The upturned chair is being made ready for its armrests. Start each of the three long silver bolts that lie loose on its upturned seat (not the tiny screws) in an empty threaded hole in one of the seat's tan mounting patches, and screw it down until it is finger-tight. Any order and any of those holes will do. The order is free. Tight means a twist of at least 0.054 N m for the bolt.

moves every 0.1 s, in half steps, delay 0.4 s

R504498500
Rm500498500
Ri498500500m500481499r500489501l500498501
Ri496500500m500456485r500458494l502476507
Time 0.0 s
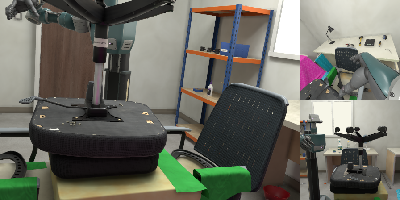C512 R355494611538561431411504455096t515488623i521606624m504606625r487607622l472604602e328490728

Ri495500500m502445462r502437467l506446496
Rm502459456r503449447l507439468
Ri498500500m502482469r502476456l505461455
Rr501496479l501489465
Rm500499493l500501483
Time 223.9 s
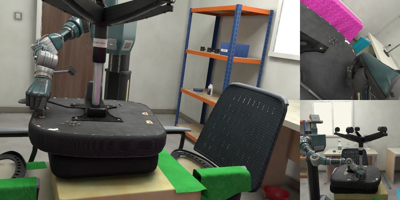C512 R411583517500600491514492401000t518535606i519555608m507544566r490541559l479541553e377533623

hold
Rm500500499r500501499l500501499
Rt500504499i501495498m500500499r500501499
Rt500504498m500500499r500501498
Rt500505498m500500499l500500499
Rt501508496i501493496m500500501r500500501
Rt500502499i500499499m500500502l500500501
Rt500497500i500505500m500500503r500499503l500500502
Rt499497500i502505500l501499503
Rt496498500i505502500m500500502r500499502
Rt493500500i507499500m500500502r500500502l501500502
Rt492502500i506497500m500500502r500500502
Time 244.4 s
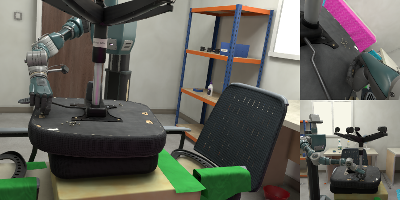C512 R413582518501600491550492414000t518539606i520548607m506545562r490543556l478542550e378531622

R501498503500508500500
R501498503500508500500
R501500503500508500500t501514492i502488491l501500500
R504500502501508498500t501512493i502489492
R503500503501508498500
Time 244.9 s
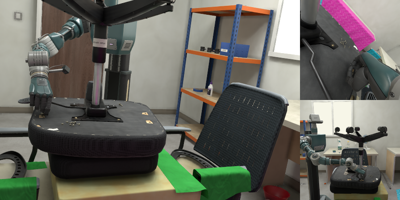C512 R413582518501600491545492411000t518539606i520548607m506545562r490543556l478542551e377532623

R501498503500508500500t501513492i502488491
R501498503500508500500t501510495i501494495m500500501
R504498502500508500500t501512494i502493494m500499502r500499501l500500501
R504498502500508500500t501509495i501494495
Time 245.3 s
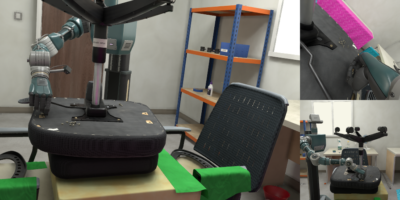C512 R413582518501600492540492409000t518539606i520548607m506545562r490543556l478542551e377532623

R502498501500508500500t501512493i502488492
R501498503500508500500i502490493
R501500503500508500500t502514491i503486490m500501499r500500499l501500499
R501500503500508500500t501511493i502491493r500501499
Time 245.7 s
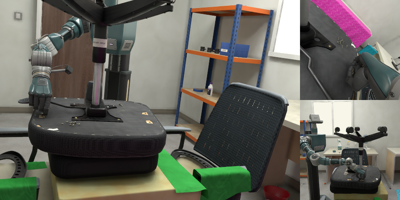C512 R413582518501600492535492407000t518540606i519550607m506545564r490543557l478542552e377532623

R504498502500508500500t501512493i502488492
R502498501500508500500i502491493
R501500503501508498500
R501500503501508498500
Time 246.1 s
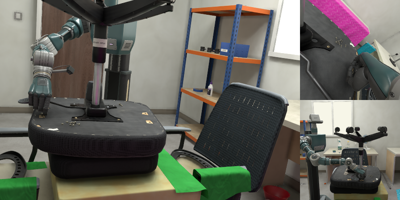C512 R413582518501600492528492404000t518540606i519550607m506545563r490543556l478542551e376533624

R501498503498508499500
R504498502498508499500
R501500503500508500500
R502500501500508500500
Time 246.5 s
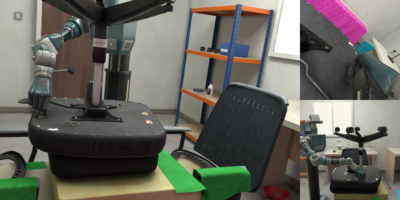C512 R413582518501600492523492403000t518540606i520550607m506545563r490543556l479542551e377533624

R504500502500508500500
R503500503500508500500
R501498503500508500500
Rt501512492i502489492
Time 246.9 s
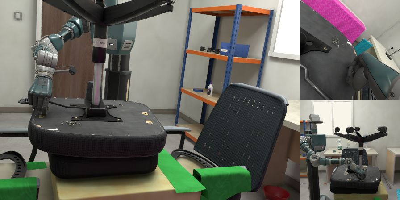C512 R413582518501600491517491402000t518540606i520550607m506545563r490543556l479542551e377534624

Rt502515491i503487491
Rt502517489i503485489
Rt503519487i504483487
Rt503520486i504483486
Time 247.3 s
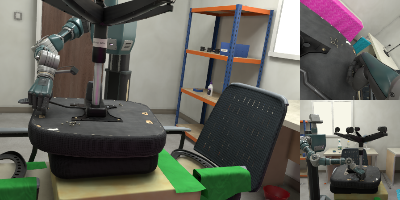C512 R413582519501600491513491401000t518540606i520550607m506545563r490543556l479542551e377534624

Rt502513492i502490491m500500502r500499502l500499501
Rt500498498i499505498m500498506r500499503l501498505
Rt500488500i498516500m500499507r500498508l501497506
Rt500485502i498516501m500500505r500498507l500499507
Ri498512502m500501504
Rt499495501m500499505r500499503
hold
Rt500500499
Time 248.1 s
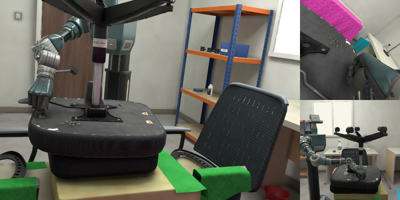C512 R413582518501600491513491401002t518535605i518560606m507544569r490541562l479539556e377534624

hold
hold
hold
hold
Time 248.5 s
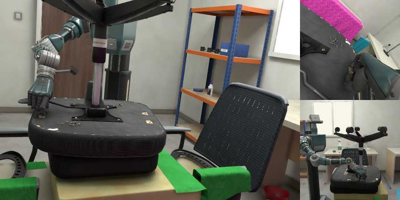C512 R413582518501600491513491401014t517527606i517567608m506543575r490540566l478539559e377534624

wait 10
R504500502500486500500
R502500501499472502500
R500498500500466504500
R502498501500466504500
R504498502499466502500
R502498501499466502500
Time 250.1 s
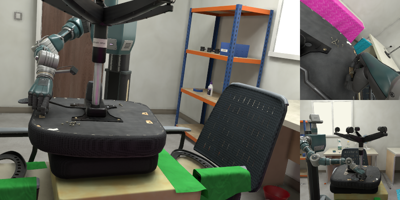C512 R413583518501600491522491403014t517527606i517567608m506543575r490540566l478539559e377534624

R502498501501466503500
R504498502500466504500
R504500502500466504500e523478482
R502500501500464504500
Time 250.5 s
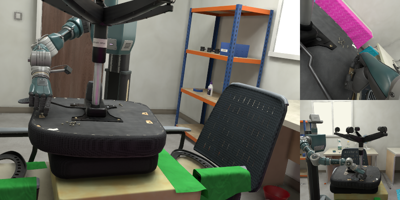C512 R413582518501600491545492411014t517527606i517567608m506543575r490540566l478539559e377532623

R500498500500464504500e537464474
R503500503501468503500
R501498503499480502500
hold
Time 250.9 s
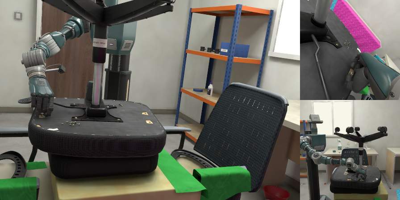C512 R413582518501600492565493425014t517527606i517567608m506543575r490540566l478539559e381528619

R500498504
hold
hold
hold
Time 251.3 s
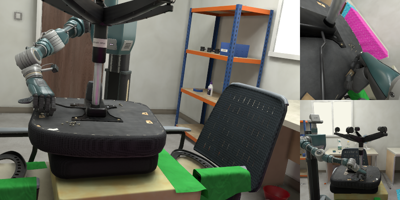C512 R414582518501600492576494436014t518527606i517567608m506543575r490540566l478539559e387524616

hold
hold
R502498505
hold
R500498504
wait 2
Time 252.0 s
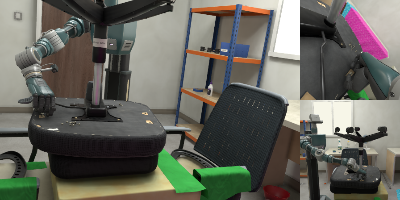C512 R414582518501600492576494436014t518527606i517567608m506543575r490540566l478539559e386524616

Rt500505500i501495500
hold
Ri501495500
Ri500495500
Rt500501500i500495500
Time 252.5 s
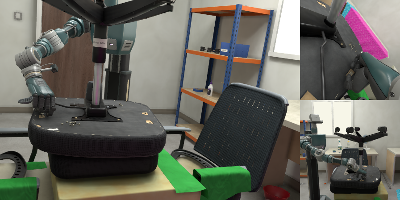C512 R413582518501600492576494436010t518529606i518565608m506543575r490540566l478539559e386524616

Rt500501500i500495500
Rt500503500i501495500
Rt500504500i501495500
Rt500499500i501495500
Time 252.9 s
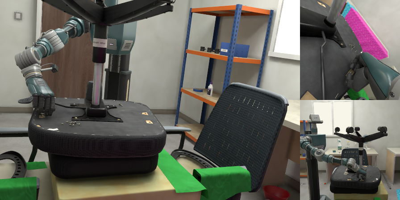C512 R413582518501600492576494436005t518532606i518560608m507543575r490540566l478539559e386524616

Rt500501499i500498499
Rt501509495i501493495m500500498r500501498l501500499
Rt502518490i503486489m500500497r500500497l501500497
Rt503523485i504482485m500500497
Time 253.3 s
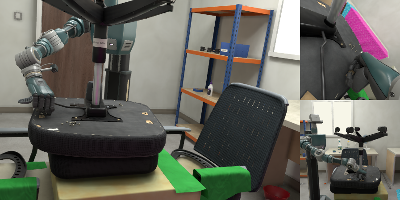C512 R413582518501600492576494436000t518534607i519554608m507543575r490540566l478539559e386524616

Rt502521487i504483488m500500497r500500497
Rt502521487m500500497r500500497l500500498
R503498503t502521486i504482486m500500497l500500498
Rt503523485i505481485m500500497r500500497l500500498
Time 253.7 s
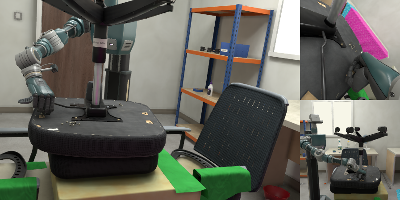C512 R413582518501600492576494436000t519539604i520549605m507543572r490540563l479540557e386524617

Rt503524484m500500497r500500497l500501498
Rm500500497l500501498
Ri505482484m500500497r499501498l500501498
R501500503t502522485i504483486l500501498
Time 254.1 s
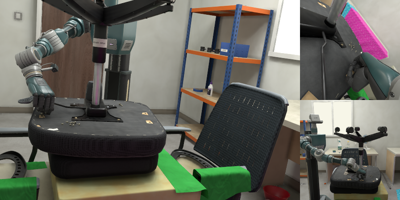C512 R413582518501600491576494436000t519539605i520549606m507543568r491540560l479540555e385524617

Ri504482485m500501498
R503500503t503522484r500502499
Rt502521485
Ri504483486
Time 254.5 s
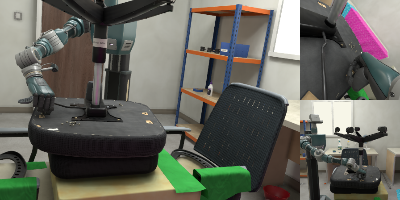C512 R413582519501600491576494436000t519540606i520549607m507543564r490541557l478541552e385524617

hold
hold
R501498503
hold
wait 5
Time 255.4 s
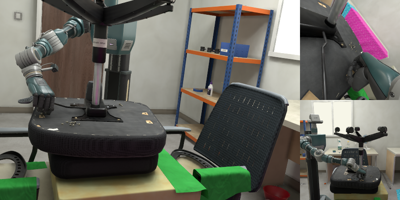C512 R413582519501600491576494436000t519540606i520549607m507544563r490542557l478541551e385525617

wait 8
R503498503500504500500
R503498503500508500500
R500500504500508500500
R500500504500508500500
R503500503500508500500
R503500503501508498500t503522484i505480483
R503498503501508498500m500501499r500501499
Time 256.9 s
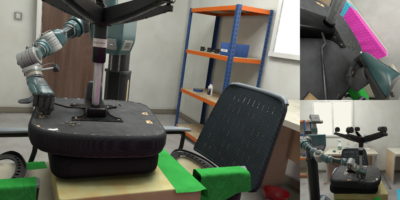C512 R413582519501600492574494433000t519540606i520549607m507544563r490542557l478541551e383526618

R501498503500508500500t503524482i505479481
R501498503498508499500t502520487i504484487m499500500
R501500503498508499500t502519487m500500501r500500501
R503500503500508500500t503524482i505479481
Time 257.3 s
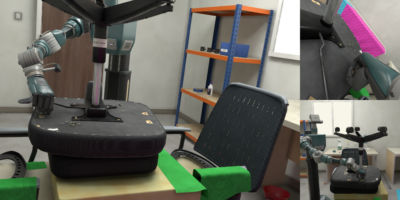C512 R413582519501600492569494428000t519540606i520549607m507545563r490543557l478541551e381527619

R503498503500508500500t502519487i504485488
R501498503500508500500l500500501
R501498503500508500500
R503498503500508500500i504484487m500499501r500499500
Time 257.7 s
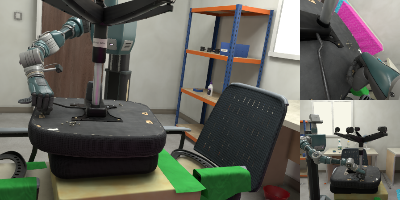C512 R413582519501600491565493425000t518540606i520549607m507545563r490543557l478541551e379528620

R503498503500508500500t502518488i504485488
R501500503501508498500
R501500503501508498500t502519487i504484487
R501498503498508499500
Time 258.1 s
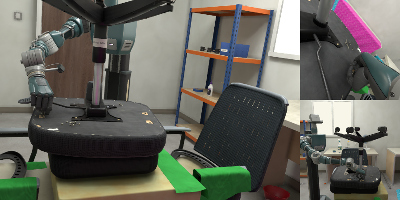C512 R413582519501600492561493421000t518540606i519549607m507545564r490543557l478541552e378528621

R503498503498508499500
R503498503500508500500
R504500502500508500500
R502498501500508500500
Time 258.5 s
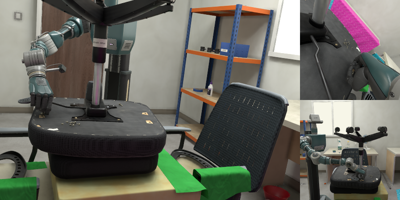C512 R413582519501600492556492417000t518540606i519549607m507544564r490542557l478541552e377529622

R502500501500508500500
R501498503500508500500
R503500503500508500500
R503500503500506500500
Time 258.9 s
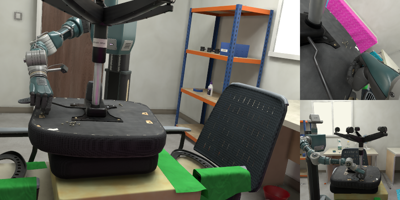C512 R413582519501600491550492414000t518540606i519549607m507544564r490542557l478541552e376530622

hold
hold
hold
Rt502516488i503487489m500500501r500500501
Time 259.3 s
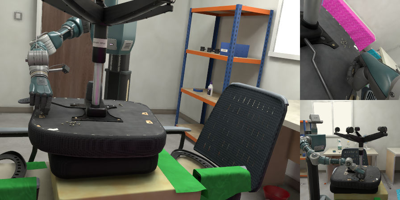C512 R413582519501600492546492412000t518540606i519549607m507544564r490542557l478541552e375530623

Rt501506495i501499495m500500502r500500503l500500501
Rt499491500i498513500m499499507r500499504l501498505
Rt499487501i498517501m499500506r500498507l501498507
Rt499486503m499501505
Rm500500502r500499504l500499502
Rt499497500m500500503l500500501
Rt500499499
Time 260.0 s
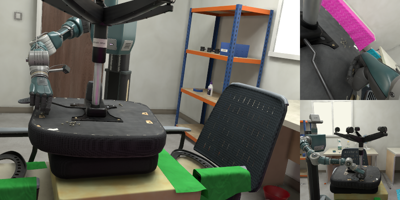C512 R413582519501600492546492412000t518538605i519556606m506543569r490541561l478540555e375530623

hold
hold
hold
hold
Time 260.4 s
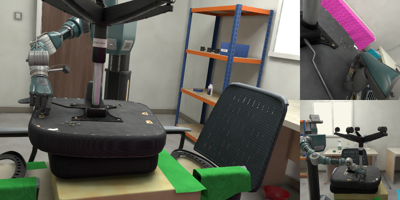C512 R413582519501600492546492412014t517527606i518567608m506544574r490540566l479539559e375530623

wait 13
R502498501
hold
hold
hold
R502500501500506500500
R504500502501512498500
R503498503499514497500
R501498503498514499500
R501498503500514500500
R502500501500514500500
R501498503500514500500
